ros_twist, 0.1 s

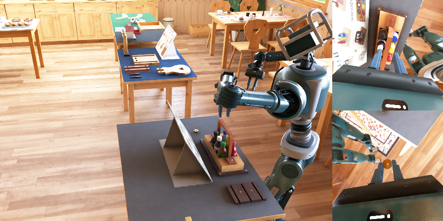R 348 -257 1064, 0 48 -88, 100 1 0, 24. L 332 205 1092, 0 0 -100, -72 -69 0, 32. Base. Camera -199 1610 1904, 47 -74 -47, -84 -54 1

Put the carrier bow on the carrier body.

right_twist: {linear: {x: 0.000, y: 0.000, z: 0.000}, angular: {x: 0.00, y: 0.00, z: 0.00}}
right_gripper: {position: 0.000}
left_twist: {linear: {x: 0.002, y: -0.001, z: 0.003}, angular: {x: 0.00, y: 0.00, z: 0.00}}
left_gripper: {position: 0.032}
cmd_vel: {linear: {x: 0.000, y: 0.000}, angular: {z: 0.00}}
